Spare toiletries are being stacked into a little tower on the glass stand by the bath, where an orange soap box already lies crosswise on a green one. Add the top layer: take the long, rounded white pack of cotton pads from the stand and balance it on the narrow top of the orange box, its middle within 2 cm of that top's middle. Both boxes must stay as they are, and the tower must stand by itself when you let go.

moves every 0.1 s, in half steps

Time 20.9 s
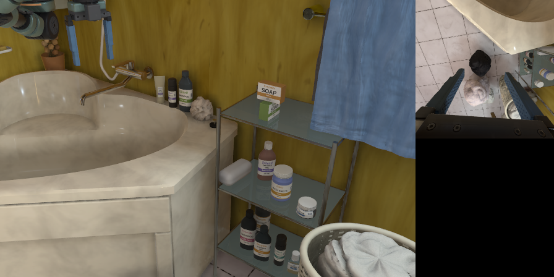C528 R429578492500600500577500563080e364548507

hold
R500502500
R500508500e500508500
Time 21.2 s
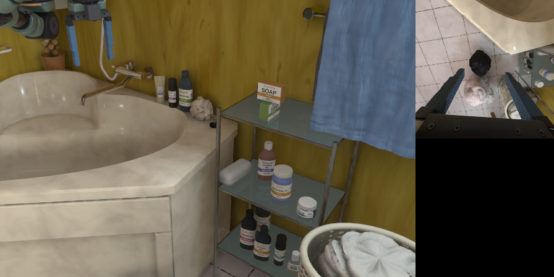C528 R429578492500600500577500564080e364548507

R500516500e500516500
R500522500e500524500
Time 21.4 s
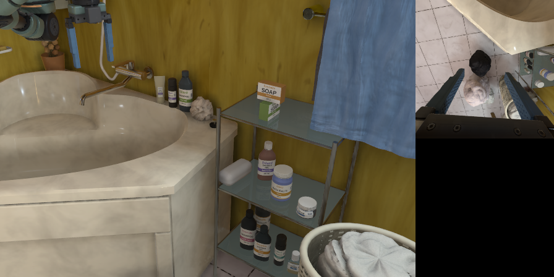C528 R429580492500600500577500563080e364550507

R500530500e500530500
R500536500e500536500
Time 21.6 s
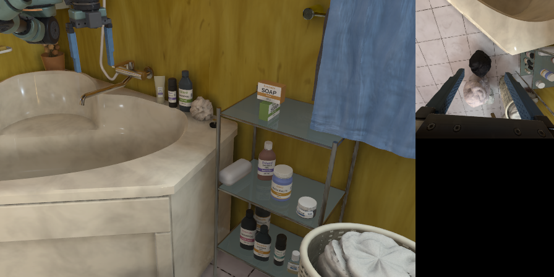C528 R429582492500600500577500563080e364553507

R500542500e499540498
R500544500e497540499
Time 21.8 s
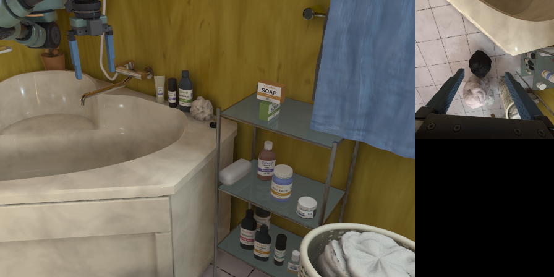C528 R429588492500600500577500564080e364558507

R500546500e497542499
R500540500e500542500
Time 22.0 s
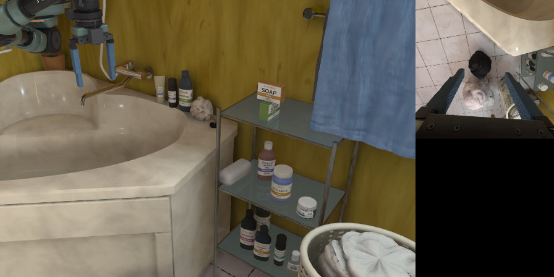C528 R429593492500600500577500564080e363563507

R500540500e500540500
R500540500e500540500
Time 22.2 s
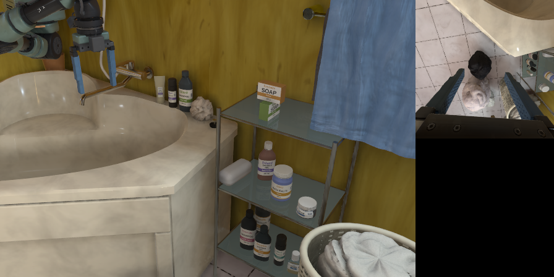C528 R429597492500600500577500563080e363567507

R500538500e500538500
R500538500e500538500
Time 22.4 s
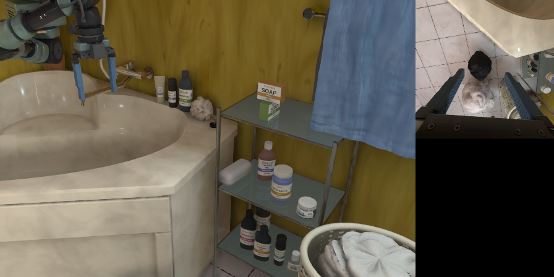C528 R429601492500600500577500563080e363571507

R500538500e500538500
R500536500e500538500
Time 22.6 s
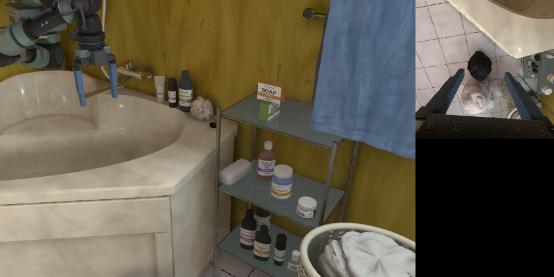C528 R429606492500600500577500564080e363576507

R500536500e500536500
R500536500e500536500
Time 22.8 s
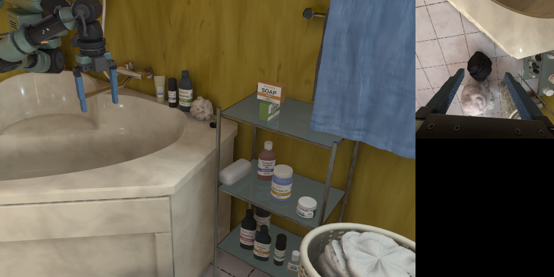C528 R430611492500600500577500563080e363580507

R500538500e500538500
R500538500e500538500
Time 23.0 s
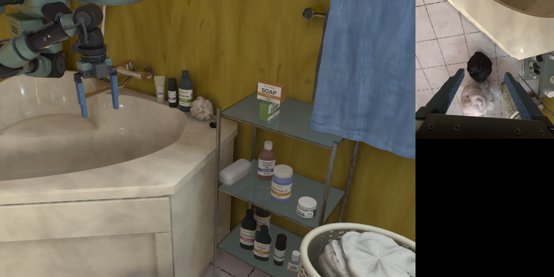C528 R429615492500600500577500563080e363584507

R500538500e500538500
R500536500e500538500
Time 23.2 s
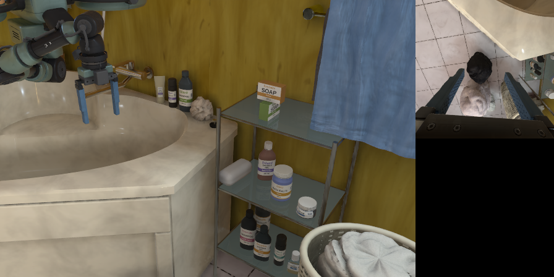C528 R429618492500600500577500563080e363588507

R500536500e500538500
R500538500e500536500
